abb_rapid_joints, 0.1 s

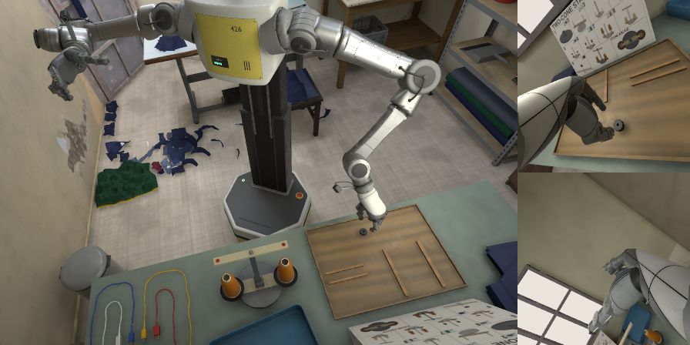R joints 26 79 -3 126 -104 22 -66, 532 -181 700, 23 97 8, 97 -22 -5, 104, tips 9 -10 133, 25 112 135, 7 113 135, -11 113 131. L joints -16 73 -39 112 2 -62 118, 355 572 84, 0 0 -100, -56 -83 0, 23, tips 14 -23 134, 16 -78 136, 7 -47 80, -11 -44 71. Torso joints 917. Base. Camera 965 495 1104, -54 -29 -79, -37 92 -9
T_ROB_R: MoveAbsJ [26.3,79.0,-3.0,125.7,-104.1,22.4,-66.2], vmax, fine, tool0;
T_ROB_R: g_MoveTo 103.7;
T_ROB_R: Set_thumb [8.8,-10.0,133.1];
T_ROB_R: Set_index [24.9,112.2,134.9];
T_ROB_R: Set_middle [6.5,112.7,135.3];
T_ROB_R: Set_ring [-11.4,113.1,131.4];
T_ROB_L: MoveAbsJ [-16.4,73.4,-38.9,112.2,1.9,-61.5,118.3], vmax, fine, tool0;
T_ROB_L: g_MoveTo 22.9;
T_ROB_L: Set_thumb [14.1,-23.4,134.0];
T_ROB_L: Set_index [16.3,-77.8,135.7];
T_ROB_L: Set_middle [7.1,-47.2,79.7];
T_ROB_L: Set_ring [-10.6,-43.6,71.5];
Set_torso [917.4];
Set_base [0.0,0.0,0.0];

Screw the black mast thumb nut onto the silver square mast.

T_ROB_R: MoveAbsJ [26.3,79.0,-3.1,125.7,-104.1,22.4,-66.2], vmax, fine, tool0;
T_ROB_L: MoveAbsJ [-15.5,70.2,-39.9,108.5,0.1,-60.2,117.6], vmax, fine, tool0;
T_ROB_L: g_MoveTo 22.8;
T_ROB_L: Set_thumb [13.6,-23.6,133.9];
T_ROB_L: Set_index [16.1,-77.7,135.7];
T_ROB_L: Set_middle [7.1,-47.3,79.9];
T_ROB_L: Set_ring [-10.6,-43.0,71.5];
